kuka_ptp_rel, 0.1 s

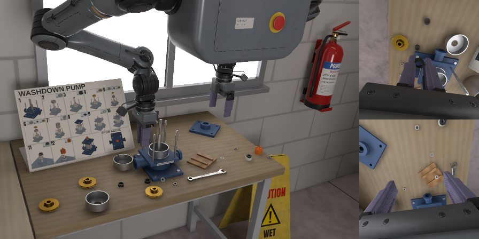R joints 70 53 -107 109 -62 -22 53, 362 -273 986, 0 -1 -100, -100 0 0, 94. L joints 62 28 -109 112 -68 -35 82, 269 105 955, 0 0 -100, 100 0 0, 19. Torso joints 646. Base. Camera -747 577 1570, 78 -47 -42, -48 -87 9

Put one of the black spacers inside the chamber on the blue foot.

R: PTP_REL {A1 0.09, A2 0.02, A3 0.04, A4 0.09, A5 -0.11, A6 0.04, A7 0.09}
L: PTP_REL {A1 3.81, A2 -2.96, A3 -1.18, A4 -0.70, A5 -0.06, A6 3.55, A7 2.62}
L: GRIP(13.5)
SET_torso({t1 -0.8})
